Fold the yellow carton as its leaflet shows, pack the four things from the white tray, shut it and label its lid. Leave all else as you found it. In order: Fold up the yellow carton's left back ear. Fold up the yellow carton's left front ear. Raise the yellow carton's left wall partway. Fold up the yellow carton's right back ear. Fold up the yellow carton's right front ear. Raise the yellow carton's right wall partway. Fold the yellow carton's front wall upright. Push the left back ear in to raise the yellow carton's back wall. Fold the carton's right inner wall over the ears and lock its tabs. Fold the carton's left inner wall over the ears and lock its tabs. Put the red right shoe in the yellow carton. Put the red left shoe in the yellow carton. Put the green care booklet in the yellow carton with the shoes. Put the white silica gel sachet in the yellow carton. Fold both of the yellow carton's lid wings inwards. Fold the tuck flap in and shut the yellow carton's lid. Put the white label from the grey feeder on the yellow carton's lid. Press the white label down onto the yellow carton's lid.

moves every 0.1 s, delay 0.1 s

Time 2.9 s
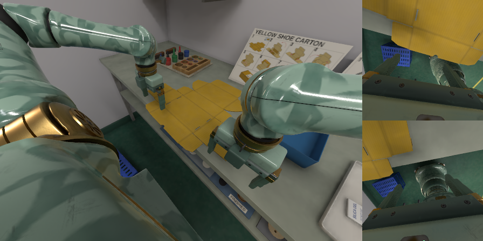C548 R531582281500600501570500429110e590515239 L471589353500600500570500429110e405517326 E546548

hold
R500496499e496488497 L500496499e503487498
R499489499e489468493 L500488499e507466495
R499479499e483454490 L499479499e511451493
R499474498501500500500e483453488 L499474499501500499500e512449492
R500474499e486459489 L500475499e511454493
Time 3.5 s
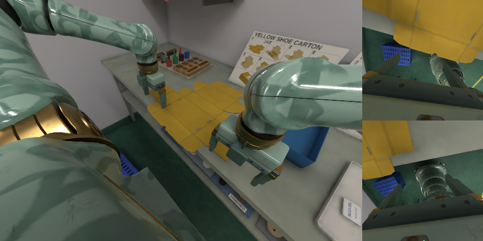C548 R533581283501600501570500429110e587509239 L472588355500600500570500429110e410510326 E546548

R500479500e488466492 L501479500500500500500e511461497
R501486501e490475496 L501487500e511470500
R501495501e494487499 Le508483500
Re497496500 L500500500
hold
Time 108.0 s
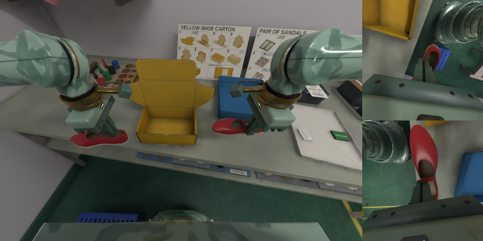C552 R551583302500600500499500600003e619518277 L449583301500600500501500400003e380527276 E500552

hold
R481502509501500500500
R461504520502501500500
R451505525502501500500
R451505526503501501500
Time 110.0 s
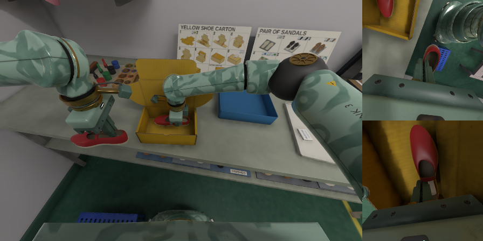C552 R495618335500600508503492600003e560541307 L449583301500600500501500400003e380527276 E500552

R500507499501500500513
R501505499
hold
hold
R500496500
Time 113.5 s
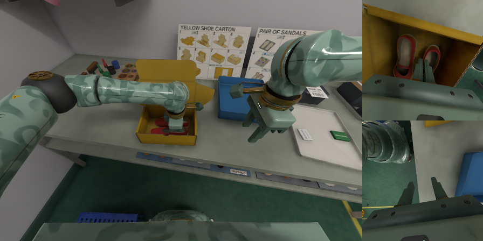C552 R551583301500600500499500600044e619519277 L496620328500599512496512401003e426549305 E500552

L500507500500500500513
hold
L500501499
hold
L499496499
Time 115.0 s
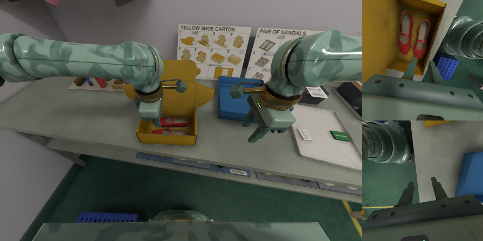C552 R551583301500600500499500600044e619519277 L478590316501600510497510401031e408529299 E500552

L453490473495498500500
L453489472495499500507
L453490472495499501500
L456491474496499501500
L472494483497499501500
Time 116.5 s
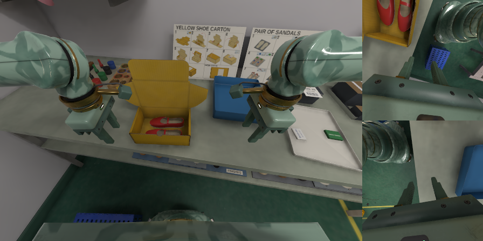C552 R551583301500600500499500600044e618519277 L449584300500600500501500400044e378526276 E500552

B499462493
B499457493
B500452492
B500448491
B499444490
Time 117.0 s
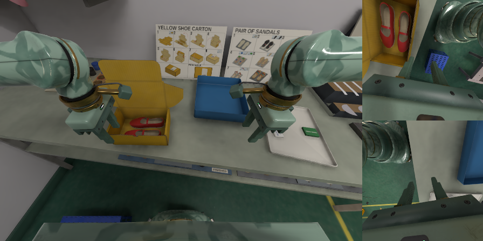C552 R551583301500600500499500600044e617519277 L449584300500600500501500400044e377526276 E500552

B499441490
R501499499 B499438489
B499437489
B499436489
B499435489
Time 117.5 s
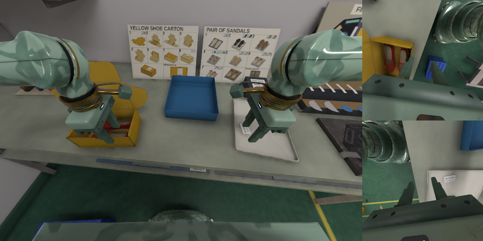C552 R551583301500600500499500600044e616519277 L449584300500600500501500400044e376526276 E500552

B499434488
B498435488
B499436489
B499438490
B499441490
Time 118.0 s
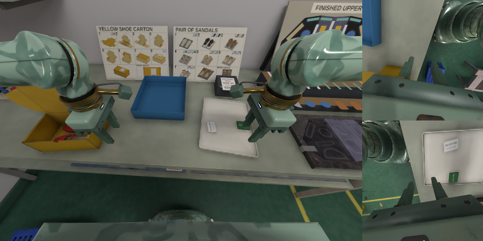C552 R551583301500600500499500600044e616519277 L449583300500600500501500400044e376526276 E500552

B499444490
B499447491
B499451491
B500455492
B500460493
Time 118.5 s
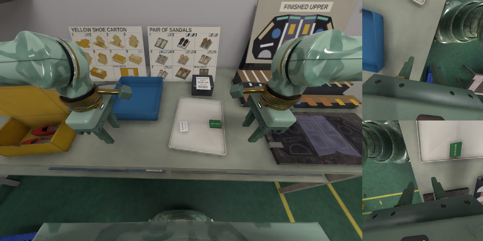C552 R551583301500600500499500600044e617519277 L449583300500600500501500400044e377526276 E500552

B500466494
B499472495
B500477496
B500484497
B500490498
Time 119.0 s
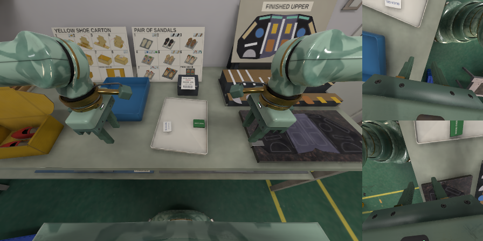C552 R551583301500600500499500600044e618519277 L449583300500600500501500400044e379526276 E500552

hold
hold
hold
hold
hold
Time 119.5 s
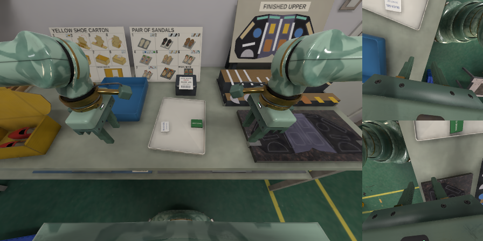C552 R551583301500600500499500600044e620519277 L449584300500600500501500400044e380526276 E500552

hold
hold
R488507515500500500503
R476514530500501500506
R469517538
R469517538501501500503
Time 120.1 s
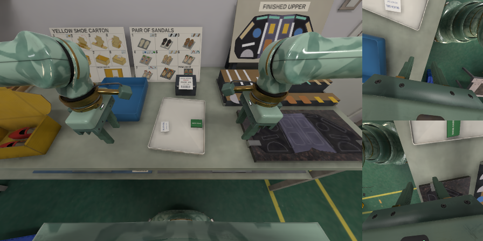C552 R547586307500600500500500600050e614519283 L449583300500600500501500400044e380526277 E500552

R470517537
R470517537501500500503
R469517537
R469519537501501500500
R472524534
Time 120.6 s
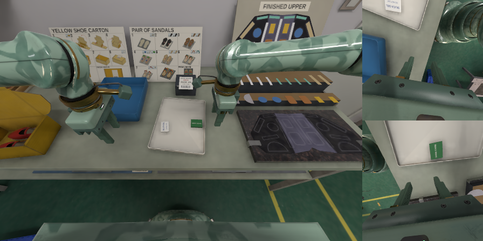C552 R531595326501600499500501600056e595525298 L449583300500600500501500400044e380526276 E500552

R476530530
R481538524
R485541518501501501503
R491527510
R497510504
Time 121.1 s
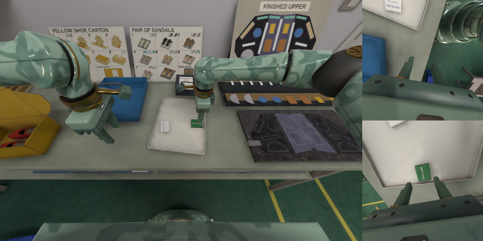C552 R519611340500600499502501600060e579538305 L449584300500600500501500400044e380526276 E500552

hold
hold
hold
hold
R499512498
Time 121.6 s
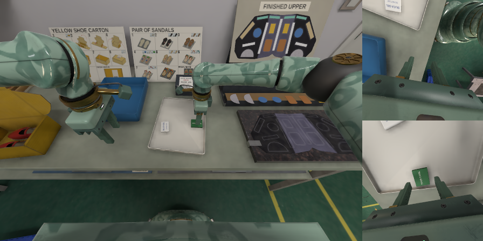C552 R518614341500600500503500600059e578540305 L449584300500600500501500400044e380526276 E500552

R498523497500502500500
R498523497
R499515498
R500511499
R500510499
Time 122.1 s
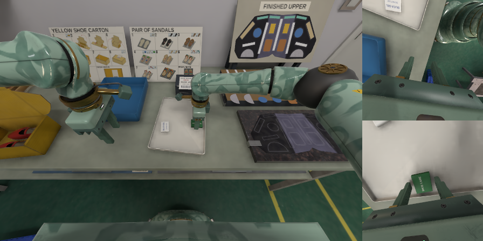C552 R517623340500600500504500600059e577545306 L449584300500600500501500400044e380526276 E500552

R500506500
R501503500
hold
hold
R501501500500500500497
R501499500
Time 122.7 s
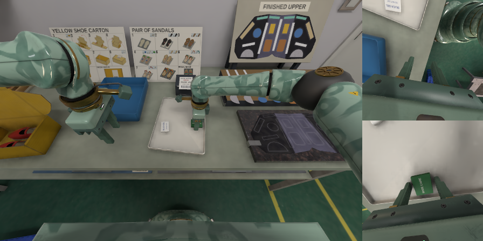C552 R517625341500600500504500600059e577546306 L449584300500600500501500400044e380526277 E500552

R500498500499500500497
hold
R500499499500500500497
hold
R501499499500500500497
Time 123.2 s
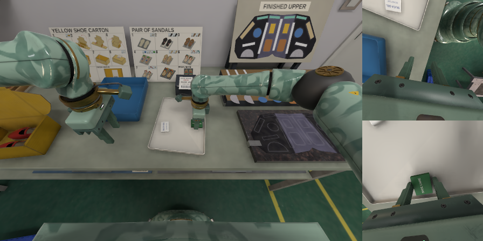C552 R517624340500600500504500600050e577546306 L449583300500600500501500400044e380526276 E500552

R500499500
R500499500500500500497
hold
R500500499500500500497
hold
hold
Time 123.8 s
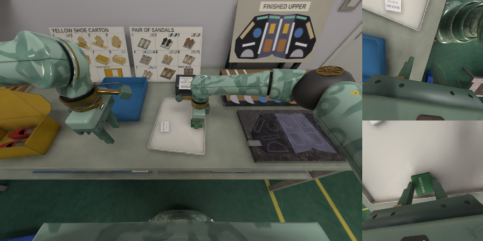C552 R517624340500600500505500600044e577546306 L449583300500600500501500400044e380526276 E500552

R500499500 L502501502500500500507
R500493500 L514508516500499500500
R500484500e501487501 L527516531500498500510
R501469500e504478500 L535520539500497500500
R501457499e505471499 L536520541500497500508
R502449496500499500500 L536520540501497499500
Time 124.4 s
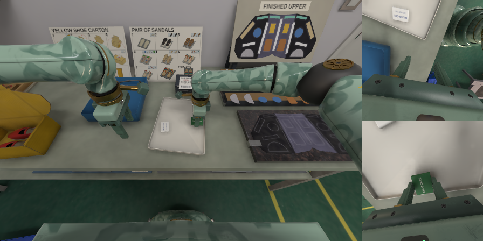C552 R518618340500600500504500600044e578541305 L458589310499600500503500400059e389528286 E500552

R506451492 L535522539501497499507
R515459483 L534527538501497499500
R523468473499499500500 L531533535501498500500
R528477465 L525541528501498500500
R530482462499499500500 L518544520
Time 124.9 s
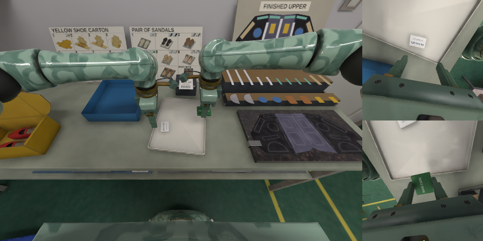C552 R523595334500600500503500600044e587526302 L475602330500600499508499400074e410537300 E500552

R531486461 L509531510501499499500
R532486461500498499500 L503512503
R532486460 L500501500
R532486460499499500500
R532487461498499500500
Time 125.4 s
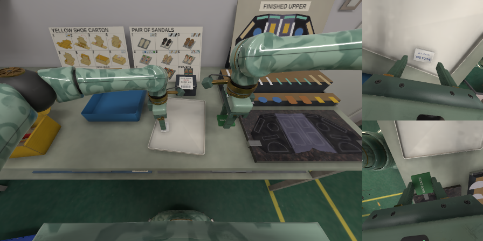C552 R539587315500600501501499600044e607520290 L480615336500600500509500400074e416546303 E500552

R530488464
R519492476
hold
hold
hold
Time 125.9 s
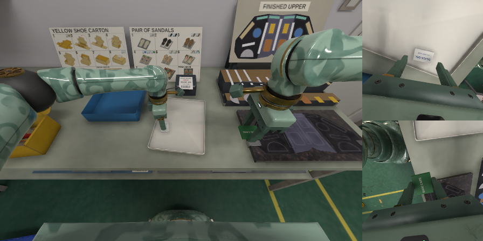C552 R551582301500600500500500600044e619519277 L480615336500600500509500400074e416546303 E500552

R500500499500499500500
hold
hold
L501499500
hold
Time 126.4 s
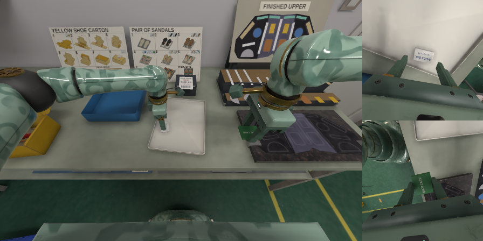C552 R551583301500600500499500600044e619519277 L480615336500600500509500400074e416546302 E500552

hold
hold
L502512499
L504524499
L503524499
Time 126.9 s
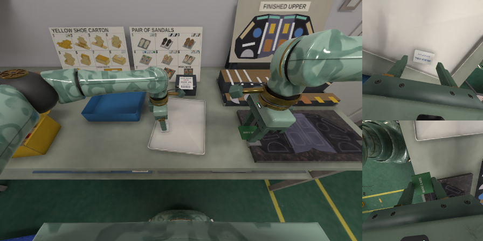C552 R551583301500600500499500600044e619519277 L481618336500600500509500400074e417547303 E500552

L501515500
L500510500
L500510500
L500506500
L500502499
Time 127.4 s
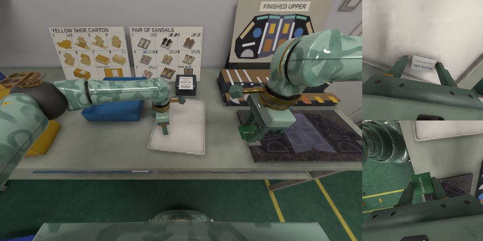C552 R551583301500600500499500600044e619519277 L481625336500600500509500400074e419553303 E500552

hold
hold
L500500499499500500497
L500498499
L500498499499500500497
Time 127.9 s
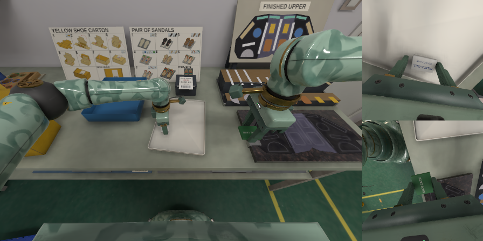C552 R551583301500600500499500600044e619519277 L481625336500600500509500400071e419553302 E500552

hold
L500498499500500500497
L500499500
L500499500500500500497
hold
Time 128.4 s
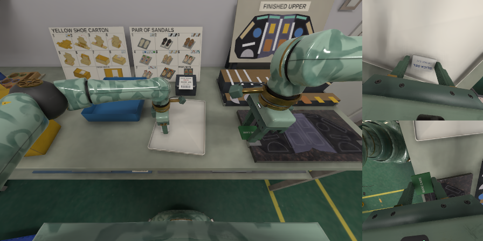C552 R551583301500600500499500600044e619519277 L481625336500600500509500400062e419552303 E500552

L500499499500500500497
hold
L499500500500500500497
hold
hold
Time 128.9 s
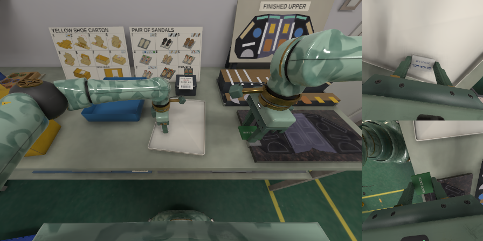C552 R551583301500600500499500600044e619519277 L481625336500600500509500400058e419552303 E500552

L500500499500500500497
hold
L500499499
L500493500
L500483500500500500497
L500466500
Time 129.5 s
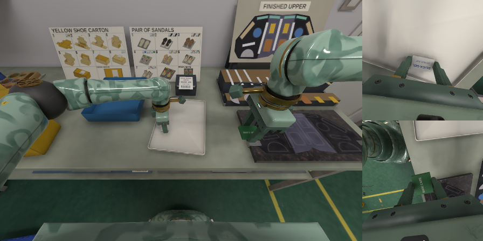C552 R551583301500600500499500600044e619519277 L481624336500600500509500400056e419552303 E500552

L499452498
L495445494500501500500
L490448487500502500500
L480458476500502500500
L470469467500502500500
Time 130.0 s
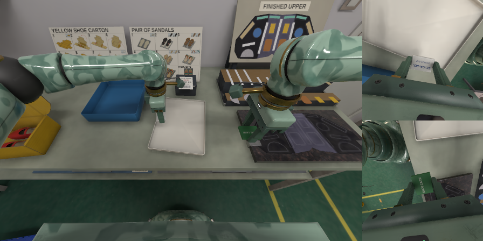C552 R551583301500600500499500600044e619519277 L479601334500600500508500400055e414538302 E500552

L464478461499503500500
L462482459499503500500
L463484458499503501500
L463484458499502501500
L463484458499502501500
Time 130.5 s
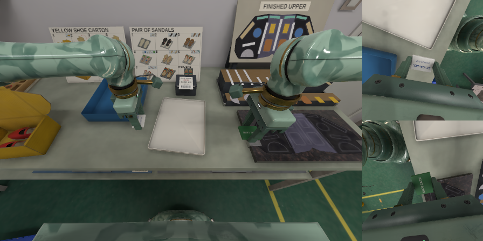C552 R551583301500600500499500600044e619519277 L462589315501600501504501400055e393529290 E500552

L465485461499502500500
L477491474499502500500
hold
hold
hold
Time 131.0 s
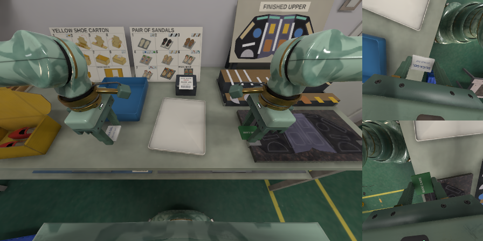C552 R551583301500600500499500600044e619519278 L449583300501600501501501400055e380527276 E500552

hold
hold
L499500499
L499500500
hold
